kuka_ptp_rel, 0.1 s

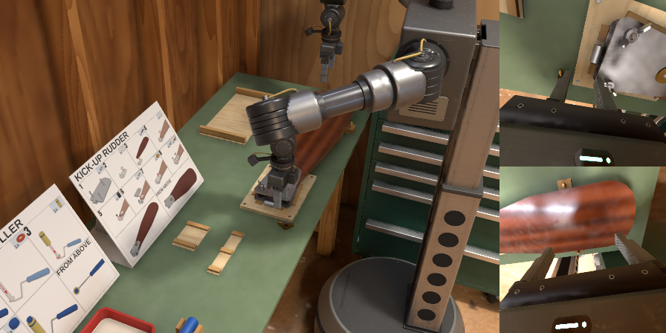R joints 101 48 -110 137 -77 -4 -2, 377 -297 203, 0 0 -100, -2 -100 0, 110. L joints 85 42 -120 120 -62 -20 -20, 388 285 65, 0 0 -100, -9 -100 0, 42. Torso joints 837. Base. Camera 90 1534 1124, 24 -77 -59, -95 -30 0

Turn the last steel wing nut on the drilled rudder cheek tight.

R: PTP_REL {A1 0.03, A2 0.01, A3 0.00, A4 0.14, A5 -0.02, A6 -0.02, A7 0.13}
L: PTP_REL {A1 -0.14, A2 -0.97, A3 0.50, A4 -0.65, A5 -0.25, A6 0.42, A7 1.87}
L: GRIP(41.7)
